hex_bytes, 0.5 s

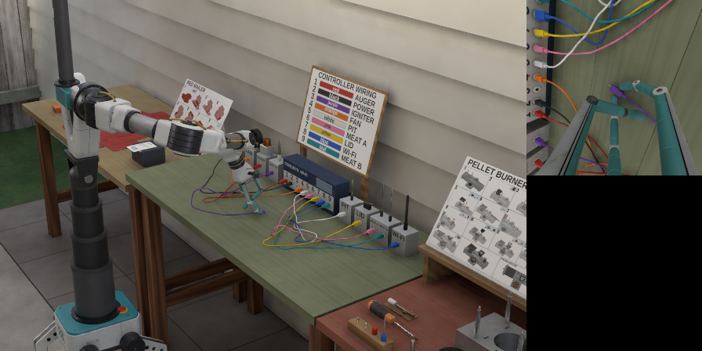R -13 1309 2719, 41 91 11, -88 42 -23, 46, tips 0 53 154, 15 9 200, -15 9 200. Base. Camera 1330, 0 40 92, 100 0 0

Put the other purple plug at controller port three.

800800800800800800C8B8008008007B57CC80C8487CE80E800800800
